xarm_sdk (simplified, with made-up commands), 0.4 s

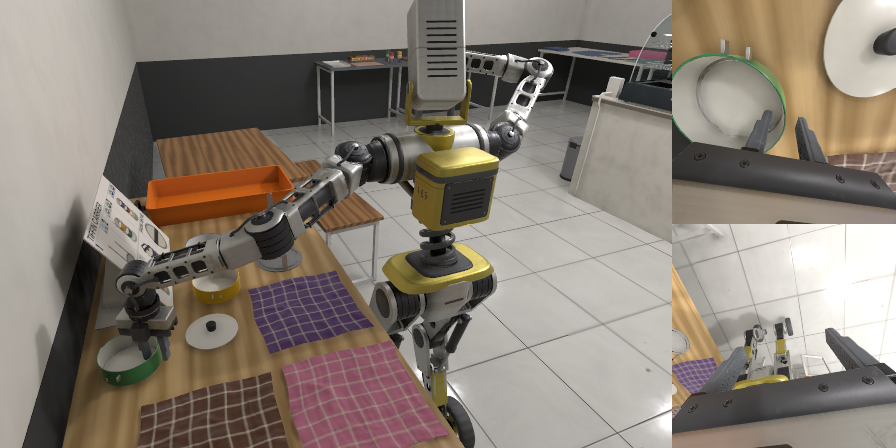R 347 -206 372, 0 0 -100, 0 -100 0, 110. L -45 742 39, 0 0 -100, -41 -91 0, 34. Base. Camera -862 620 760, 82 -32 -48, -37 -93 0
right.set_servo_cartesian([346.7, -206.0, 371.7, -180.0, 0.0, 0.0])
right.set_gripper_position(850)
left.set_servo_cartesian([-44.8, 741.8, 38.6, 179.8, 0.1, -24.3])
left.set_gripper_position(262)
base.move(0.0, 0.0, 0.0)

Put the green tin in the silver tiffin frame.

right.set_servo_cartesian([346.8, -206.1, 371.7, -180.0, 0.0, 0.0])
left.set_servo_cartesian([-45.2, 741.7, 29.6, 179.8, 0.1, -24.3])
